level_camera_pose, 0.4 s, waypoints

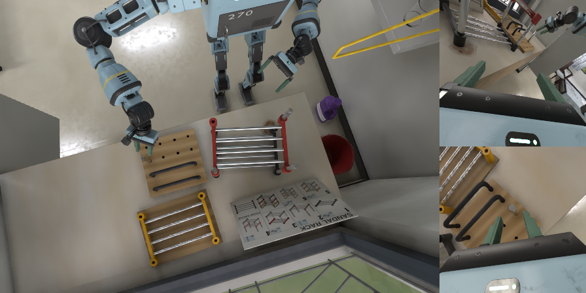R -320 1041 153, -17 84 -52, -95 1 32, 44. L 216 1077 476, -69 24 -68, -71 -37 59, 110. Base. Camera 1190, -1 99 16, 100 1 0
R420760288483584448405501532044 L554769369431524432429463559110 B500500500

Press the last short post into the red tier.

R416776278482584448405500532044
